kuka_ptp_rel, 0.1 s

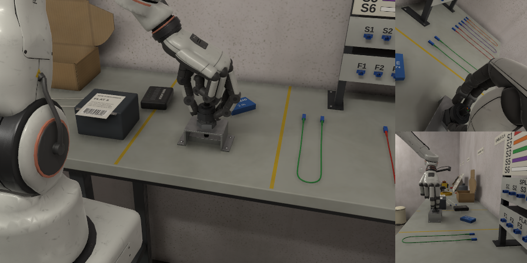R joints -5 14 120 -65 64 101, 548 -95 947, 1 -1 -100, 14 -99 1, 34, tips 21 38 176, 34 93 178, 9 94 178, -14 58 82, -31 58 74. Torso joints 539. Camera -302 -379 1418, 81 29 -51, 34 -94 0

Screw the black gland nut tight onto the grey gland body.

PTP_REL {A1 0.40, A2 3.14, A3 -4.76, A4 1.89, A5 7.47, A6 2.85}
GRIP(19.2)
SET_thumb({thumb_x -0.2, thumb_y -1.0, thumb_z 0.5})
